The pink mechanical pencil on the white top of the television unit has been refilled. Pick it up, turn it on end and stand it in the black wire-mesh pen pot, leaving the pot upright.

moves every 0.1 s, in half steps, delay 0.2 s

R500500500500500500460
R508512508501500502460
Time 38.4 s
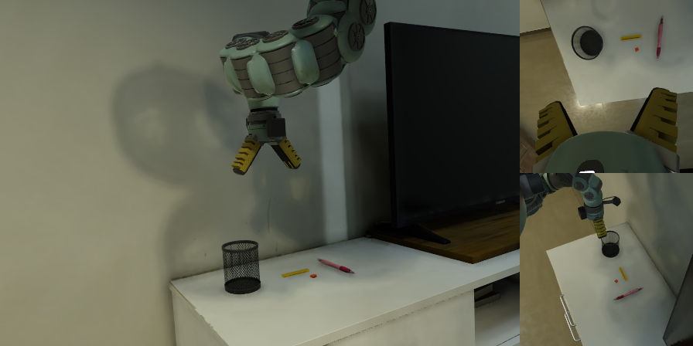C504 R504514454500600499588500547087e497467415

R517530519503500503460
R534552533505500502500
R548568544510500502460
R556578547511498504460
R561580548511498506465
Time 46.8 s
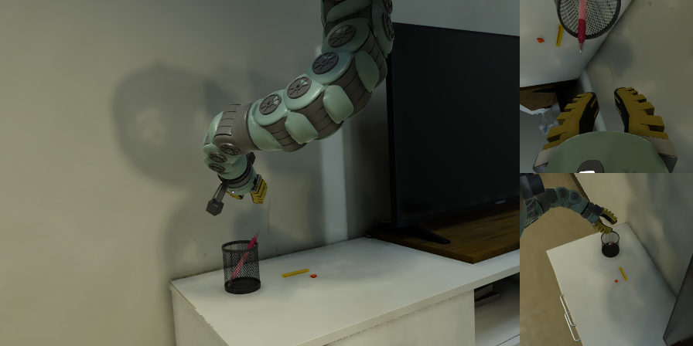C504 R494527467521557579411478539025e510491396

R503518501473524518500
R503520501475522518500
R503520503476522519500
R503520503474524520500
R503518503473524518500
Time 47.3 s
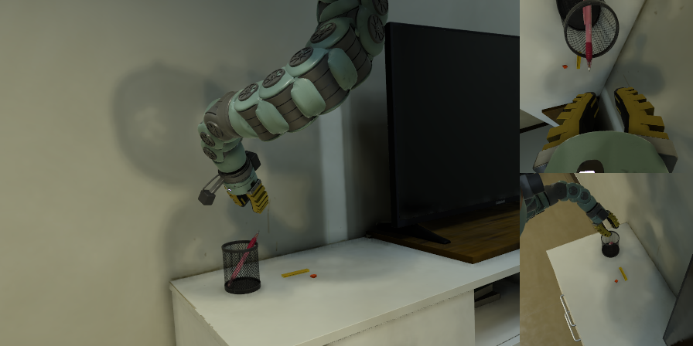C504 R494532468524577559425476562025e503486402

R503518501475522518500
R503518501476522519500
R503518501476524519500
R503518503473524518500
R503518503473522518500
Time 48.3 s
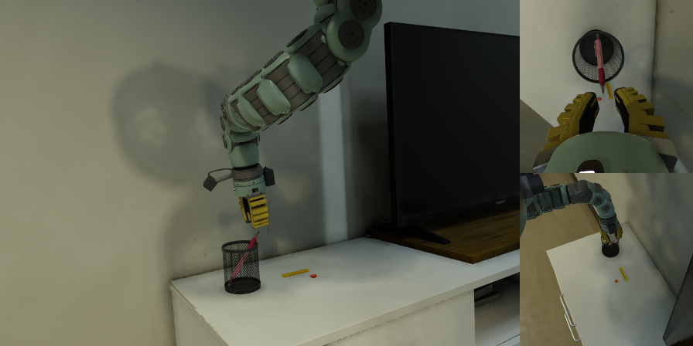C504 R495542469508599512465492593025e500482423

R502506499490508507500
R500504500
R498502501498502501500
R500500500
hold
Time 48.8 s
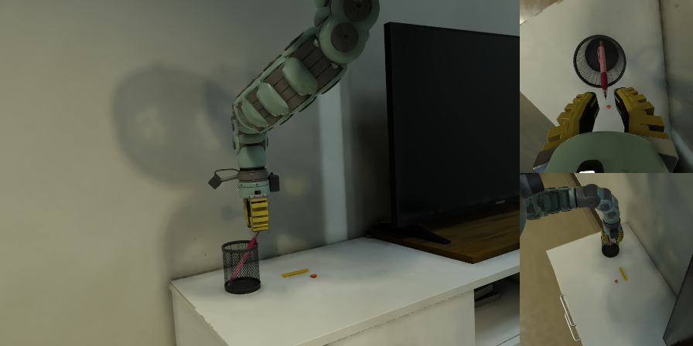C504 R496544469500600500474500597025e502483429

hold
R496510500499500503500
R490522498
R492530497
R496530495
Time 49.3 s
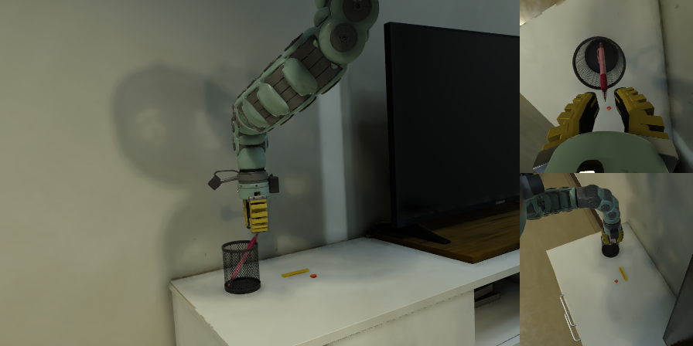C504 R495546469499600500475500597025e502483430

R500522500
R500514500
R499508498
R499504498
hold
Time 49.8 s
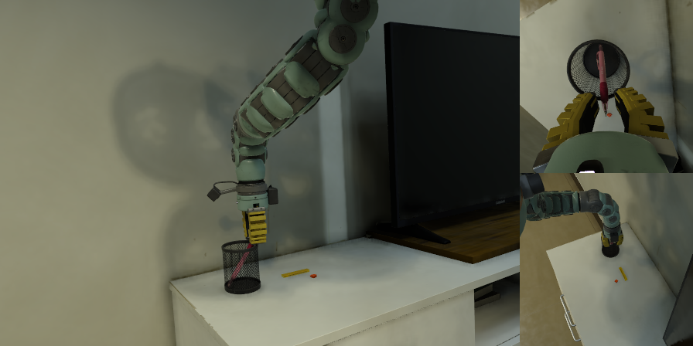C504 R494552468499600500475500597025e503486431

R500500500500500500482
hold
hold
hold
hold
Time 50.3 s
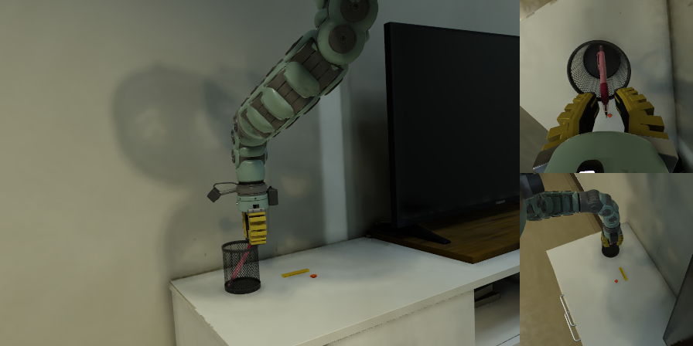C504 R494552468499600500475500597023e504486431

hold
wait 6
R500500500500500500512
hold
hold
hold
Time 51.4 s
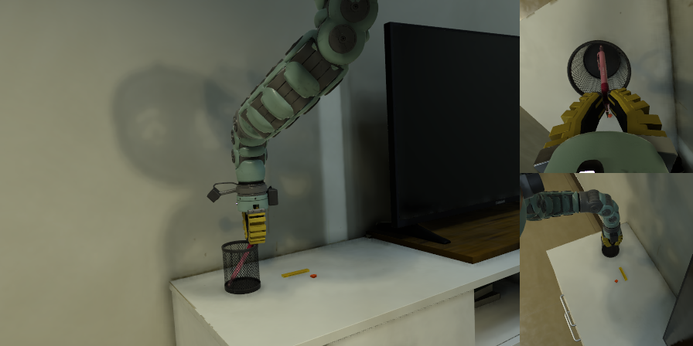C504 R494552468499600500475500597007e503486431

hold
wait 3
R497500499
R496502500
R496504500
hold
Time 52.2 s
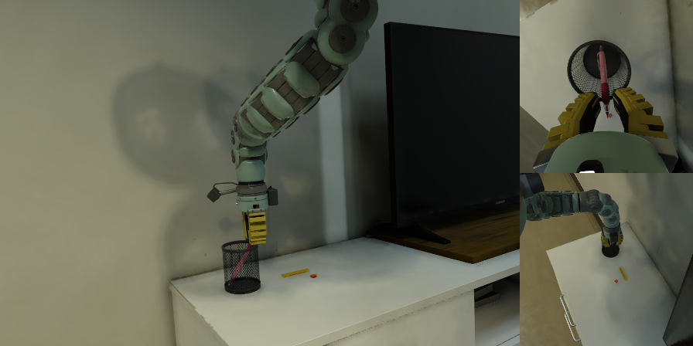C504 R494552468499600500475500597020e503486431

R500500500
hold
hold
R500500500
hold
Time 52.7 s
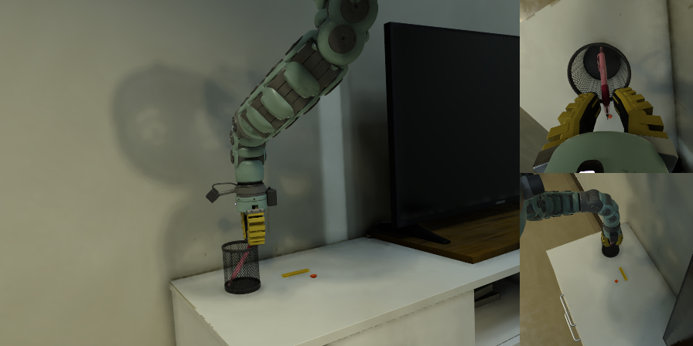C504 R494552468499600500475500597020e503486431

hold
R500500500500500500487
hold
hold
hold
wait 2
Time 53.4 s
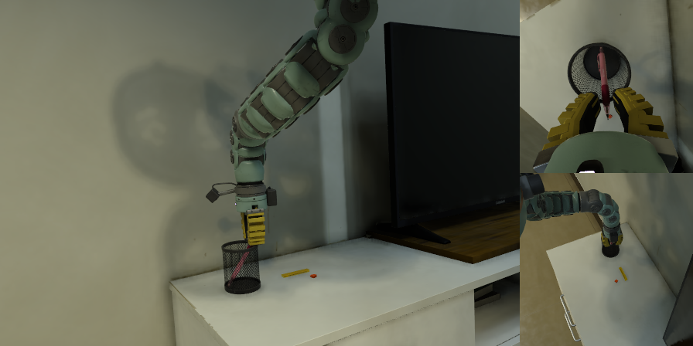C504 R494552468499600500475500597020e503486431

hold
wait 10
R500500500500500500493
hold
hold
hold
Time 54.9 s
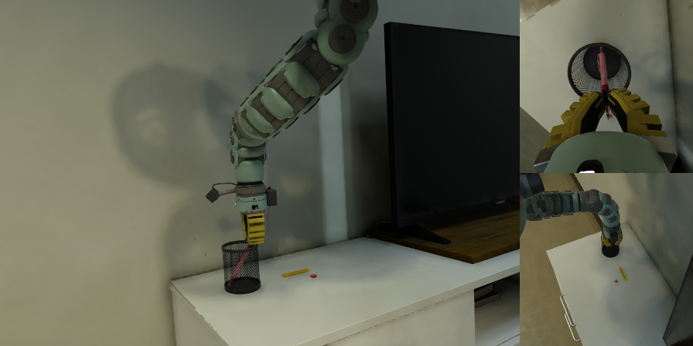C504 R494552468499600500475500597007e503486431

hold
R497494499500500496500
R495488498502500490500
R492482497504500481500
R490480498508500473500
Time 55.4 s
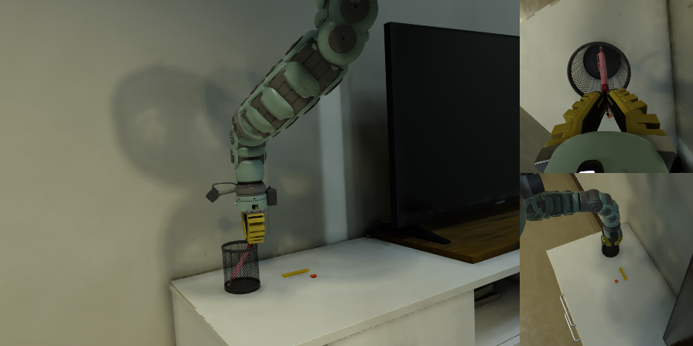C504 R493551468501600500475500597003e502485431

R486480498511500465500
R482482499511500465500
R483488497510500467500
R488492499508502473500
R495496498503500483500
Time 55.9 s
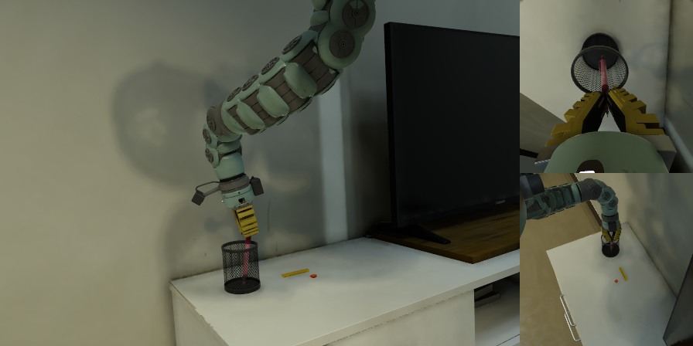C504 R490546467528596507475500597001e495483431

R498498501
hold
hold
hold
R495498498
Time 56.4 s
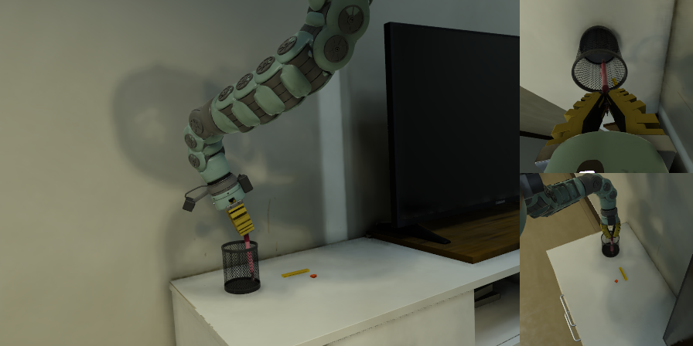C504 R489546467537592510475500597001e493482433

R490496498
R481496496
R478498495
R478502495
R482506495
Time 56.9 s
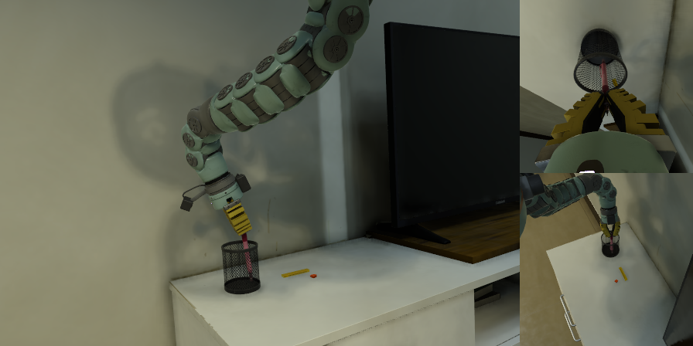C504 R487545467537592510475500597001e492481434

R486510498
R488512497
R483510497
R479506496
R478506495
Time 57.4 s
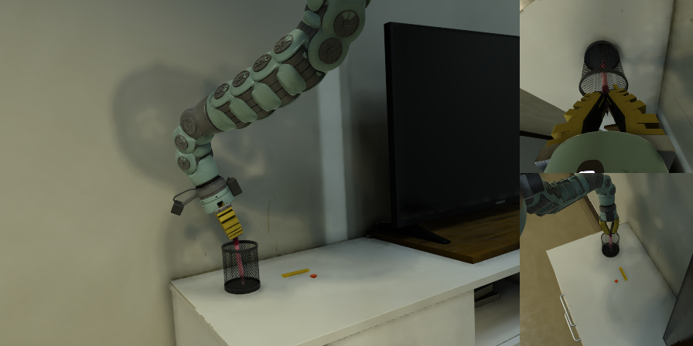C504 R483547465538592510475500597001e491480437

R482506493
hold
hold
hold
hold
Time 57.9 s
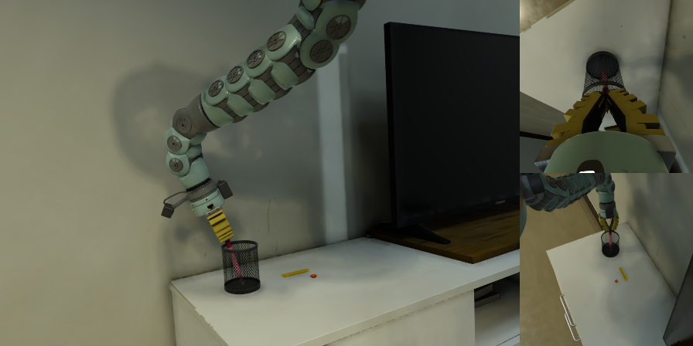C504 R478548465538592510475500597001e488477442

R502502499500500500514
hold
hold
hold
hold
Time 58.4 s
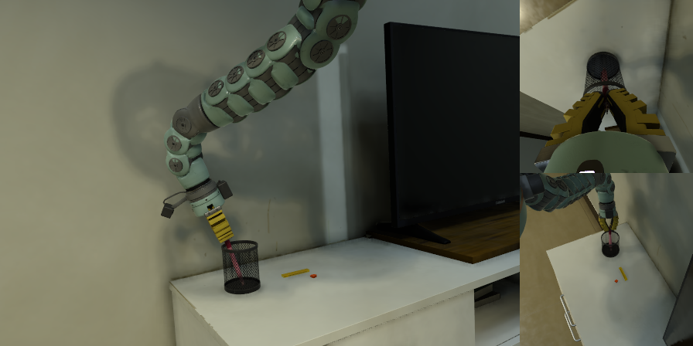C504 R478548464538592509475500597015e488477441

hold
hold
hold
R500498500500500500517
R500484500e503492497
R500464500500500500540e504488481
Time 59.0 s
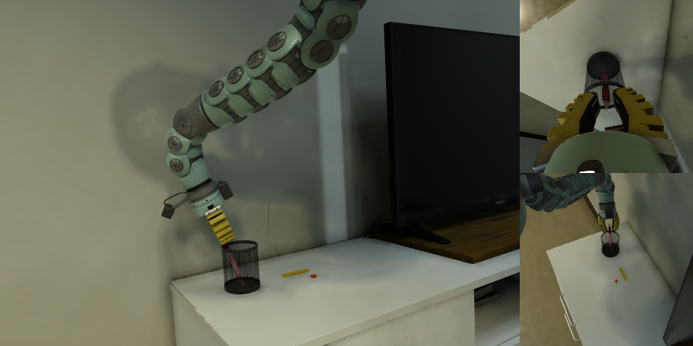C504 R478548464537592509475500597022e488478441

R503442497500500500540e502482460
R508426492500500500540e497474444
R515422485500500500540
R523428479501502497540
R531438471500502496536
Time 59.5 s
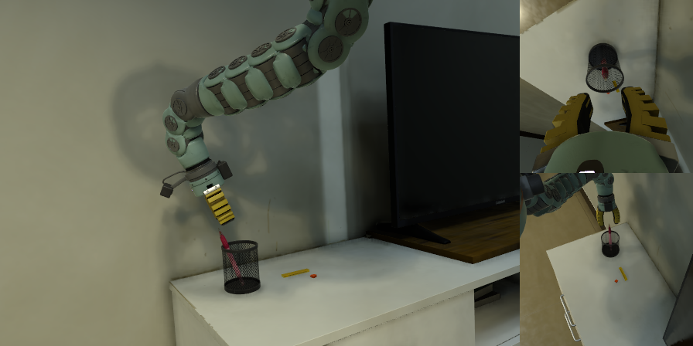C504 R479535464536593510475500597047e488474434

R536452467
R534466468
R521484478
hold
hold
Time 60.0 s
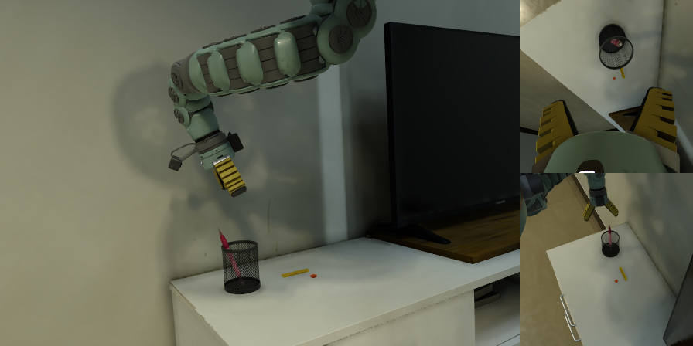C504 R487522456537593510476500597087e487467416

R501500502
hold
R500500500
hold
hold
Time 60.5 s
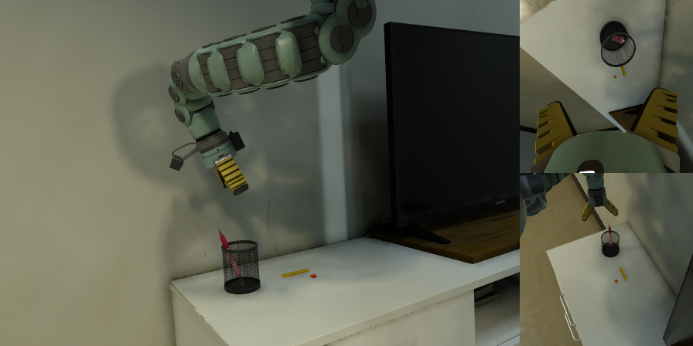C504 R487522456537592510475500597087e487467416

hold
hold
hold
hold
hold
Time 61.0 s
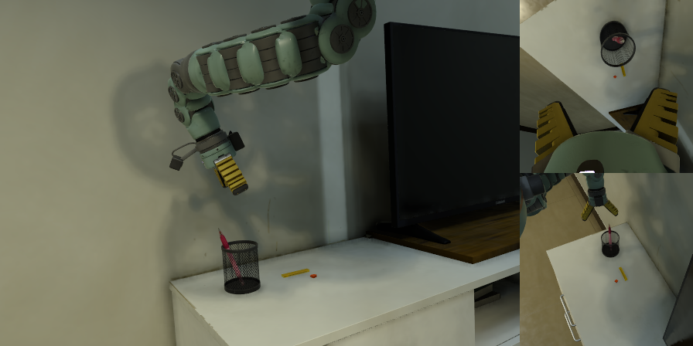C504 R487522456538592510475500597087e486467416

hold
hold
hold
hold
hold
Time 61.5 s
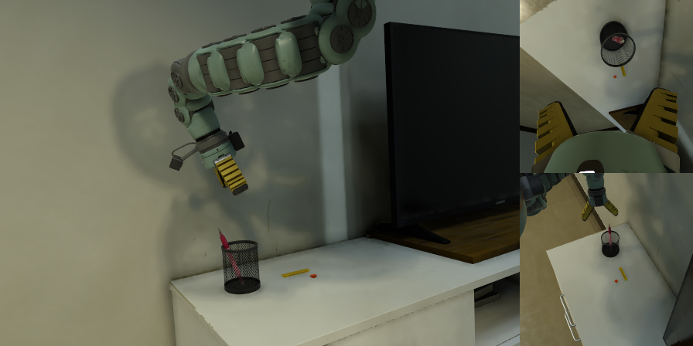C504 R487522456538592510475500597087e486467416

done
